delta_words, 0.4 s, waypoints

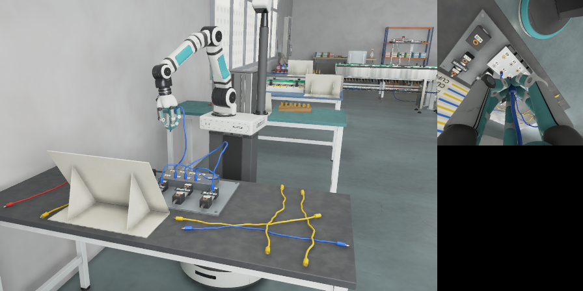R -224 410 1683, 13 99 -5, 91 -14 -38, 8, tips 0 -12 145, 15 -5 146, 8 11 145, -5 8 146, -8 -3 146. Base. Camera 1499, 0 29 96, 100 -1 0

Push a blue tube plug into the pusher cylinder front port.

R away 1 tipaway 0 open 11t500522484i466511473m481474475r520472472l531511472 B535487499
